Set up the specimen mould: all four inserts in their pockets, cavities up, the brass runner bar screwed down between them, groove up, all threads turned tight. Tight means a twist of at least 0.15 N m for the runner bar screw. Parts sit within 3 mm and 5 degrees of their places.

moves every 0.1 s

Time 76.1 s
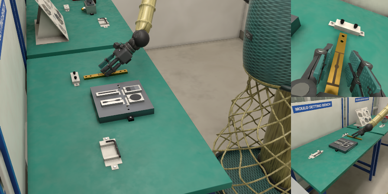C534 R446704612424560476470500595026e522595714

R501499499500500500474
hold
hold
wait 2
R500496500
R500491500
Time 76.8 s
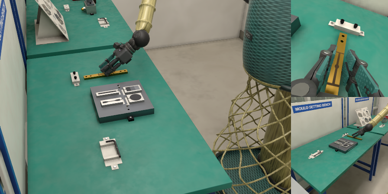C534 R446704612424560476470500595024e522595714

R500483499
R501476498500499500500
R503472494500495500500
R506472487500491500500
R509478478499485499500
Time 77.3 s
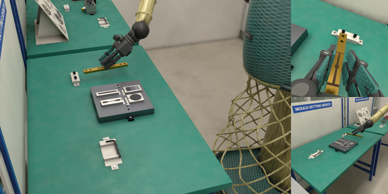C534 R447692609426560470463500593024e525587716

R512485469498478499500
R515491462497472499500
R517495458497468498500
R519496456498467497500
R519496456498467497500
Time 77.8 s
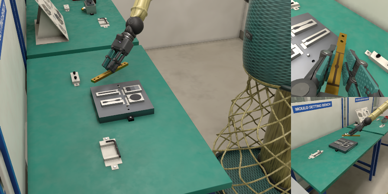C534 R455688589454561435421506561024e524582712

R519496456498467497500
R518496457499467497500
R518497457500467497500e478501459
R518498457500468497500e477506456
R517500461500471497500e479508457
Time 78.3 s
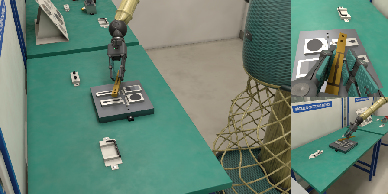C534 R465687565505561421401512503024e514581692

R515502467500475497500
R511506476500482498500
R507508484500488499500
R503506492500494500500
R501504497
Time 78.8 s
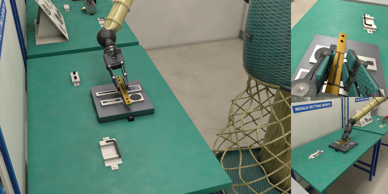C534 R470690553531561427405515472024e507586676

R500501500
hold
hold
R500502500499500499500
R500506500498500499500
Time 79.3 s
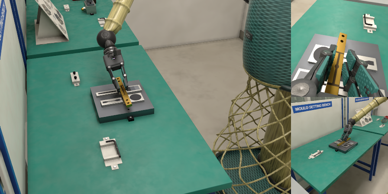C534 R470691553531560427405515472024e507587676

R500507501
R500505501
R499501499
R499500498
R500500499499500504500
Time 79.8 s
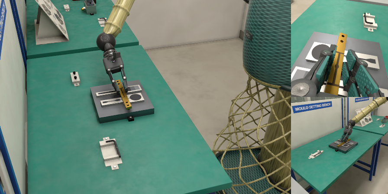C534 R470694553532559426405515472024e506590676

R502501501497500508500
R504501502497500510500
R504501501497500510500
R503503500498500506500
R502504500
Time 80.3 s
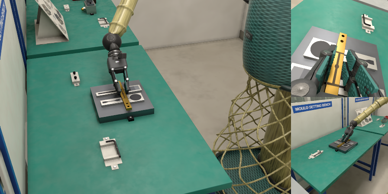C534 R471696553522560423404499472024e507592682

R501503500
hold
hold
R501501500500500500510
R501501500500500500508
hold
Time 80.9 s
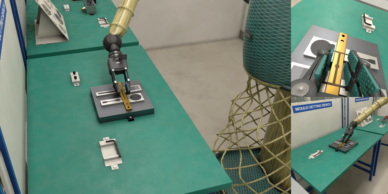C534 R471697553522560423404499471034e507593682

hold
hold
hold
R500496499
R499492500500499500500
R497488502502496501500
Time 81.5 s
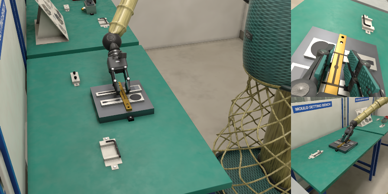C534 R471695554523560424405499470032e507591682

R493486506503491501500
R486486510506482502500e497488479
R480490515508473504494
R474495520510465507500
R469499524511459510500
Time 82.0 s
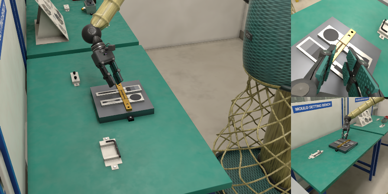C534 R461689562547573450429498430026e505586668

R467502525510457512500
R466503525509457513500e492509449
R465503526507456515500
R465502526504456516500
R465501525501456516500
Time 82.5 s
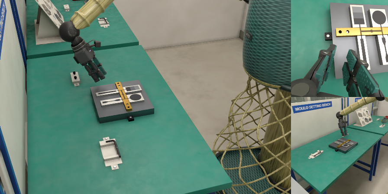C534 R442691576545589499503498400026e502589644

R465501525499456516500e501496491
R465502525497456516500e501495503
R464502525494456515500
R464502524491457513500
R465501524489457512500
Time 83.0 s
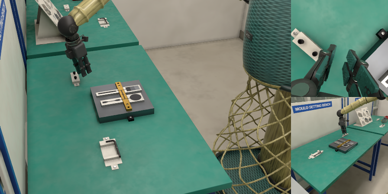C534 R422692589513598512575498434026e503587647

R469504521489461509500e501507534
R473507518490467507500e499515531
R480511513492476505500
R488512508494484503500
R494509503497492502500
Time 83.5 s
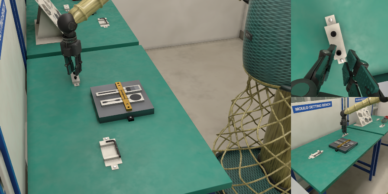C534 R411696597500600500597500476026e502593660

R498506502499497501500
R500503500
hold
hold
R501502499
R501506499
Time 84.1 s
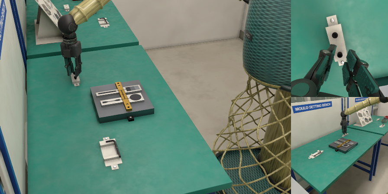C534 R411698597500600500597500478026e502595661

R501511500
R500513500
R500511500
R501507500
hold
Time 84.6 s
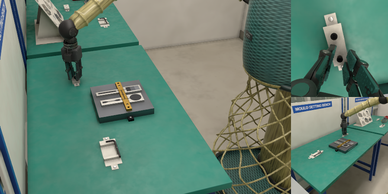C534 R411704597500600500597500478026e501597660

hold
R500500499500500500474
hold
hold
hold
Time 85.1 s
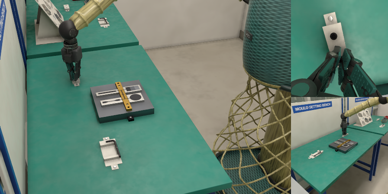C534 R411704597500600500597500478007e501598659

hold
hold
R500496500
R500491500
R501484500
R502479499500499500500e502490505
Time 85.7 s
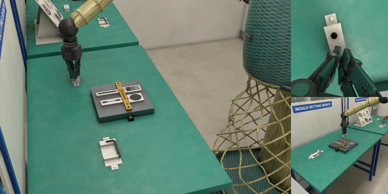C534 R411700597500600500597500478007e502595660

R504475498500494500500e503488507
R509476497501487499500e504487507
R517481493500479499500
R523487490500471500500
R528493489500463500500
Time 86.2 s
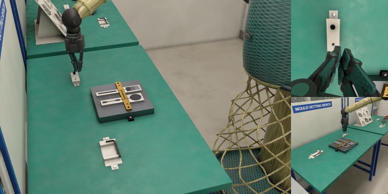C534 R418690594500600500600500509007e504588665

R531497488500458499500e504496515
R533499487500457499500e504499516
R533500488500457499500e504498514
R533498487499456499500e503499513
R533498487499456499500e503500512
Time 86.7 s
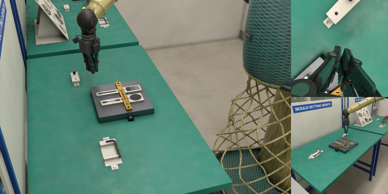C534 R436689587500600500561500580007e506586673

R533499487500456499500e503501511
R533499487500457499500e502501508
R533499487500456499500e502501508
R532499488500457499500e501502506
R530501488500460499500e501502505
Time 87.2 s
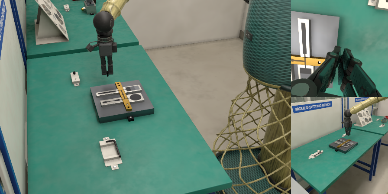C534 R454688581500600501481499598007e507586678

R527504489500465499500e500503503
R521506492500473499500e499505501
R514506494499481499500
R507506497499490500500
R503505499500496500500
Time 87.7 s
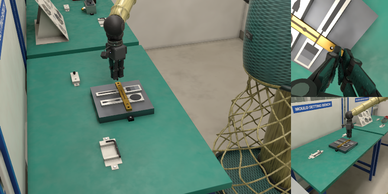C534 R464691577500600500440500580007e507588678

R501503499
hold
hold
hold
R500501500
R500503500
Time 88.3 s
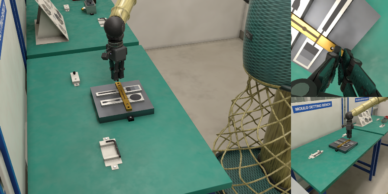C534 R464692577500600500439500579007e507588678

R501505500
R501507500
R500509500
R500509499499500500500
R501507499
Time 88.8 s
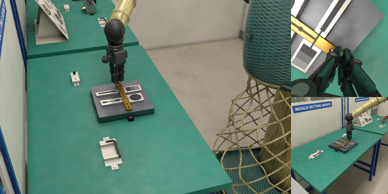C534 R464696577500600500439500579007e506590677

R501505500
hold
R500501500
hold
hold
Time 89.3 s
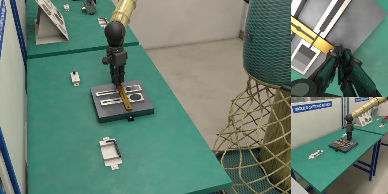C534 R464698577500600500439500579007e506591677

R500500499500517500500e500499499
R500500499501536500500
R501500499501546500500e503470481
R500500499500550500500
R500500500501552501500
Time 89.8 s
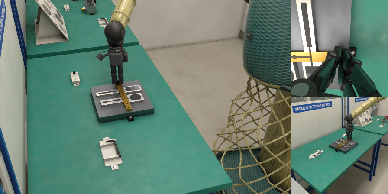C534 R464698577500600499509501600007e507582672

R500500500501551500500
R500500500501552500500e502484487
R500500500501552500500
R500500500501552500500e503484486
R500500500501552500500
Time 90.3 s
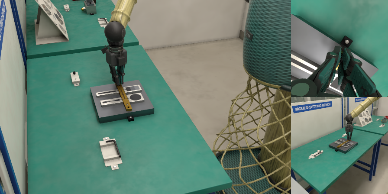C534 R464698577500600499589500546007e509572665

R500500500501552500500e504483483
R500500500501554500500
R500500500501554500500e506481480
R500500500502554500500
R500500500502554500500e507481476
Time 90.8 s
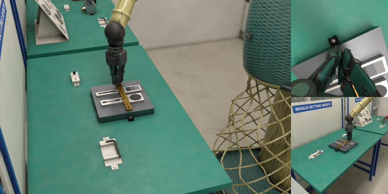C534 R464698577500600500585500448007e512562654

R500500500501554500500
R500500501501555500500
R500500501502555500500e510480468
R500500501502554500500
R500500501501554501500
